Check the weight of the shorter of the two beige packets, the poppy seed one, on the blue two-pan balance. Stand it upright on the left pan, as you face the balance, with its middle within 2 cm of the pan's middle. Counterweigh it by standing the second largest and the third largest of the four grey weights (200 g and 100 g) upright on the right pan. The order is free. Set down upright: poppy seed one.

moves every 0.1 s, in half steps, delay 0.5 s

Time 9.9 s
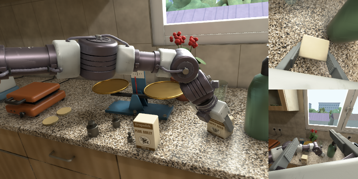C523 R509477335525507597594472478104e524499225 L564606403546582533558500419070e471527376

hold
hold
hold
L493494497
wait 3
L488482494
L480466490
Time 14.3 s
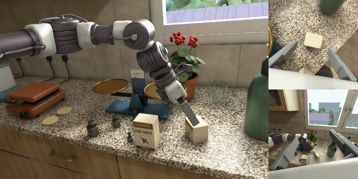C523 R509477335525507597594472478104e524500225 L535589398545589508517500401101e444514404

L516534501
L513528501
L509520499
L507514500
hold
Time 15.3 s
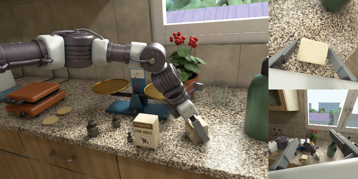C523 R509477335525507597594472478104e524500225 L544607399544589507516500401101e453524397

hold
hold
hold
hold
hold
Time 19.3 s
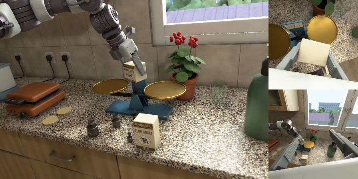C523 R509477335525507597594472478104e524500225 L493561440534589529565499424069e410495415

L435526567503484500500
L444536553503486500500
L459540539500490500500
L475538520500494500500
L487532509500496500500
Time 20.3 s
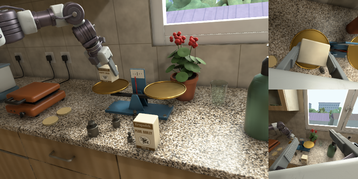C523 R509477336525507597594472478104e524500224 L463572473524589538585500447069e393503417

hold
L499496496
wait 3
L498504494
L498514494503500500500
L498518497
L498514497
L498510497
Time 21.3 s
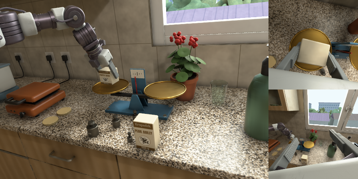C523 R509477335525507597594472478104e524500224 L463574473524589538585500448069e393504417

L499508496
L499508496
L499508496
L498510497
L498508497
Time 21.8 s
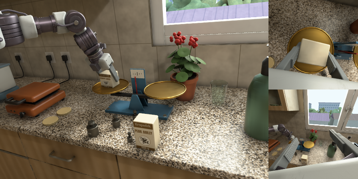C523 R509477336525507597594472478104e524500224 L462579473523589539585500448069e393506417

L498504497
hold
hold
hold
L498496497500500500519
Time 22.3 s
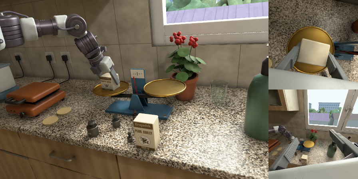C523 R509477335525507597594472478104e524500224 L463582473524589539585500448069e393507417

hold
hold
hold
hold
hold
hold
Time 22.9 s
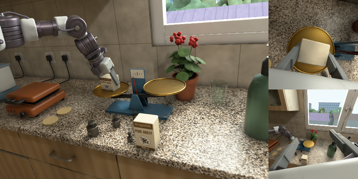C523 R509477335525507597594472478104e524500224 L463582473524589539585500448070e393507417

hold
L499472496
L497444492
L496416484500498500500
L491406470500496500470e498466497
L487416448500494500500
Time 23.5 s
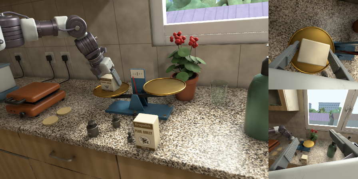C523 R509477335525507597594472478104e524500225 L463582473524589539585500448088e393507417

L480442428498494501500
L477480410498492501500e475488496
L477508396498490501500e474480494
L478532388498490501500e484478494
L481544388498490501500e502480496
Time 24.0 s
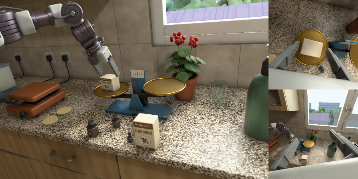C523 R509477335525507597594472478104e524500224 L462568470523589539586500448088e391503417

L489552392498490501500e522482499
L497558394498490501500e541480502
L511568403497490502500e571478503
L523574419496490501500e595478498
L535578445497492500500
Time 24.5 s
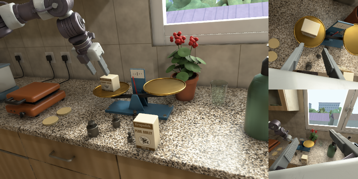C523 R509477335525507597594472478104e524500225 L457564448521589540589500455058e384499415

L540574474497494500500
L532564497
R496498498 L520548508e531536502
L509526509500500500500
hold
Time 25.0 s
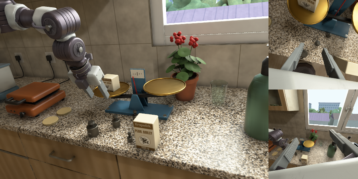C523 R509477335525507597594472478104e524500225 L458580424516590541593500463058e397494415

hold
hold
L501512504e500518503
L504530512e501534504
L505544521e501542504
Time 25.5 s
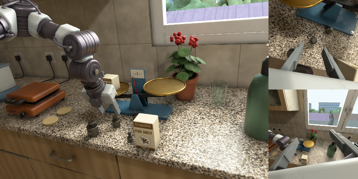C523 R509477336525507597594472478104e524500225 L465594422514590541594501466058e410498415

L508546521500500497500e501544504
L507544520e497540502
L506540515e501536502
L505532514e504528502
L504526509e508518501
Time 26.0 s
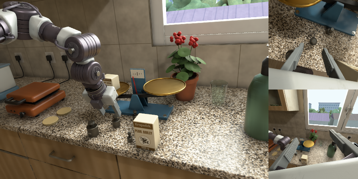C523 R509477335525507597594472478104e524500225 L466597423514590541594501466058e410502416

L503520508
L501514504
L500506503
hold
hold
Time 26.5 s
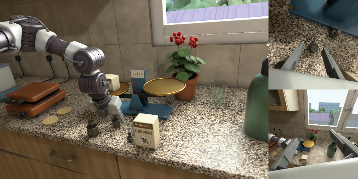C523 R509477335525507597594472478104e524500225 L468609429515590541594500466058e409511417

L499498496500500500464
hold
hold
hold
hold
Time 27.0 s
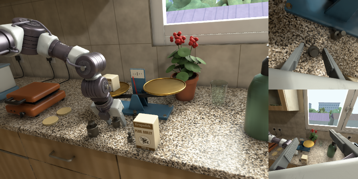C523 R509477335525507597594472478104e524500225 L469612431515590541594500466058e410513417

hold
hold
hold
hold
hold
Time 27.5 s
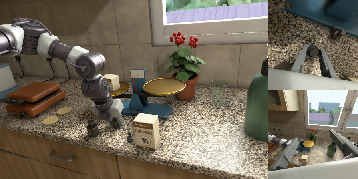C523 R509477335525507597594472478104e524500225 L469612431515590541594500466032e410513417

L499482498
L500464497
L504442499500502500500
L510426500500504500500
L521412505500508500500
L536404509501512502500
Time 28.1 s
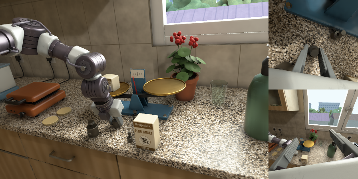C523 R509477335525507597594472478104e524500225 L469612431515590541594500466031e410512417

L549402514501516502500
L562408517502520499500e529458492
L572416522502520499500
L579424524502522499500
L585436525500522500500
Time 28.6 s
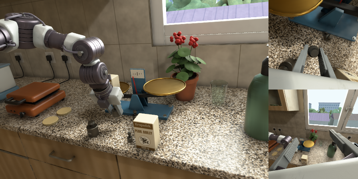C523 R509477335525507597594472478104e524500225 L471598431517590540593499463031e407507417

L593444529502522499500
L598456530502522499500
L598468530502520499500
L597482531502518499500
L594496531502516499500
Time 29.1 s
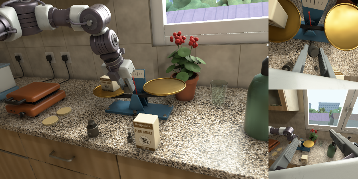C523 R509477335525507597594472478104e524500225 L487577437523590537585500448031e414497415

L578514525502514499500
L562526517502510499500
L535532511503506500500
L516532506
L500520500502500499500
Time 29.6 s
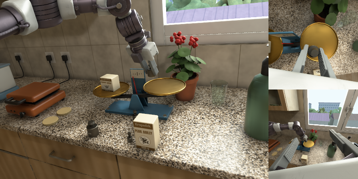C523 R509477335525507597594472478104e524500225 L515567446530590531573500432031e439494405

hold
hold
L496496495
hold
hold
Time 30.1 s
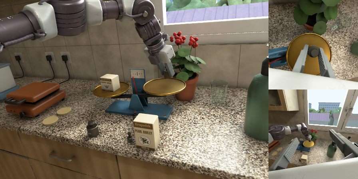C523 R509477335525507597594472478104e524500225 L527574450531590530568501427031e451500398

hold
hold
L492496496
L492496496
hold
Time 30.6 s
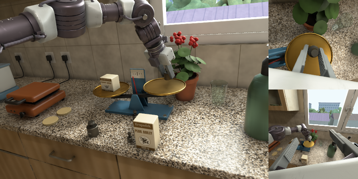C523 R509477335525507597594472478104e524500225 L527575450532590530568500427031e451501399

hold
hold
L496508495
L496516495
L495520496
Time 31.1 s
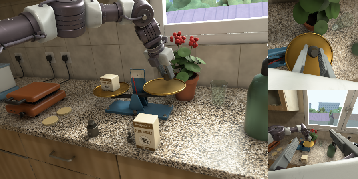C523 R509477336525507597594472478104e524500225 L527575451532590530568500427031e450501399

L496514495
L496512495
L498508494
hold
hold
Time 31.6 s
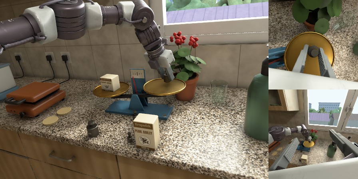C523 R509477335525507597594472478104e524500225 L527577451532590530568500427031e451502399

L496498495
hold
L496498495500500500519
hold
hold
hold
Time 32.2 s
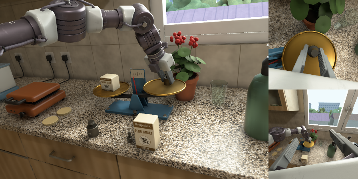C523 R509477335525507597594472478104e524500225 L527580450532590530568500427031e450504400

hold
hold
hold
hold
hold
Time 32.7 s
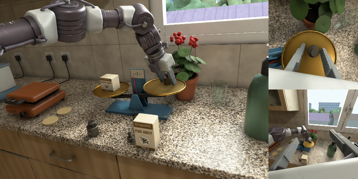C523 R509477335525507597594472478104e524500225 L527580450532590530568500427050e450504400

hold
hold
L499498496
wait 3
L486478488
L475458479e470466517
L454444467502498499500e443454531
L437448457502494499500e427460535
L418468451503486498500e419478538
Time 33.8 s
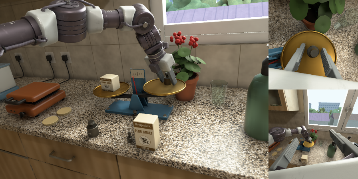C523 R509477335525507597594472478104e524500225 L527581450532590530568500427050e451504399

L409496449505478496500e421496535
L407524453506474495500e434510528
L411542458508472494500
L416556462506470495500
L419566467508470497500
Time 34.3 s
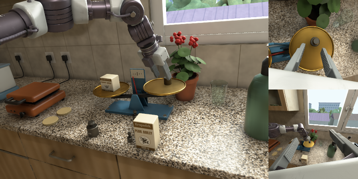C523 R509477335524507597594472478104e524500225 L519571445532589531570500428050e438496406

L431566473508476497500
L444562481505482496500
L460556489502488499500
L475544496500494500500
L488524497
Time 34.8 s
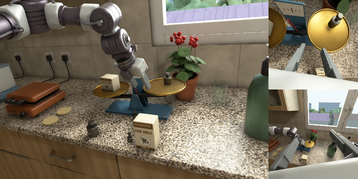C523 R509477335525507597594472478104e524500225 L497578434528586543584500446050e421498413

hold
hold
hold
L499498498
L500500500
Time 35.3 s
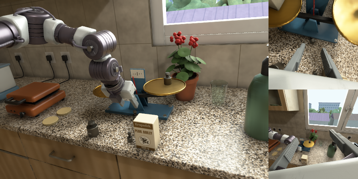C523 R509477335525507597594472478104e524500225 L484593430523583550591500459050e419506415

L503512508
L509526516
L512540523502498499500
L513546525
L510546525e516522496
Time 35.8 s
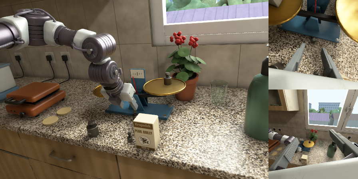C523 R509477335525507597594472478104e524500225 L484594430523583550591500459050e418506415

L509540523e515520497
L507532517e513518498
L507526513e513516498
L507518510e514512495
L503514508
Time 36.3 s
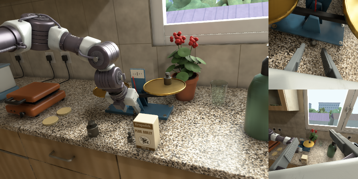C523 R509477335525507597594472478104e524500225 L486602435522583551591500459050e420511414

hold
L499500498
hold
L499498498500500500466
hold
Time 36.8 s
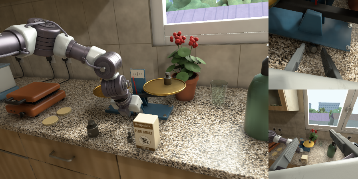C523 R509477335525507597594472478104e524500225 L489611440522583551591500459050e423515414

hold
hold
hold
L498496497
hold
